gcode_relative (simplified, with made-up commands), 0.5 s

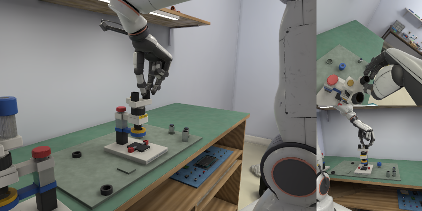R 558 38 248, 6 2 -100, 33 -94 1, 22, tips 18 45 176, 36 90 178, 9 88 177, -14 61 79, -31 59 72. Base. Camera -117 462 359, 80 -56 -21, -57 -82 1

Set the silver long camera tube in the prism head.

G91 G1 X0.2 Y-8.0 Z25.6 A-0.3 B0.1 C3.8 S32.1
M100 (thumb) 2.3 -3.8 0.0
M100 (index) -1.5 2.3 0.0
M100 (middle) 0.0 3.6 1.0
M100 (ring) 0.8 -4.3 11.6
M100 (little) 0.6 -3.9 9.5
